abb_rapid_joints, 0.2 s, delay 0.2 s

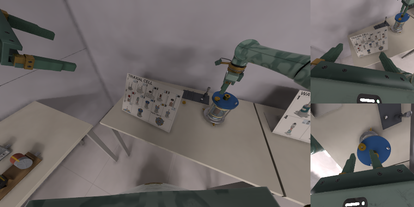R joints 96 47 -101 62 128 -102 171, 552 -410 1130, -1 0 -100, 82 -57 0, 42. L joints 78 71 -31 134 -117 93 -25, 396 230 1411, 69 -45 -57, -71 -59 -40, 110. Torso joints 475. Base. Camera 108 -4 1512, 68 -3 -73, -4 -100 0
T_ROB_R: MoveAbsJ [95.8,47.1,-100.7,61.6,127.5,-101.8,170.5], vmax, fine, tool0;
T_ROB_R: g_MoveTo 41.8;
T_ROB_L: MoveAbsJ [78.5,70.7,-31.4,133.6,-116.8,92.8,-25.4], vmax, fine, tool0;
T_ROB_L: g_MoveTo 110.0;
Set_torso [475.2];
Set_base [0.0,0.0,0.0];

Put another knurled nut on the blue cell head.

T_ROB_R: MoveAbsJ [95.5,46.7,-100.6,60.9,127.6,-101.8,170.2], vmax, fine, tool0;
T_ROB_L: MoveAbsJ [78.6,70.4,-31.6,133.4,-117.0,92.8,-25.5], vmax, fine, tool0;
Set_base [2.7,-1.2,0.3];
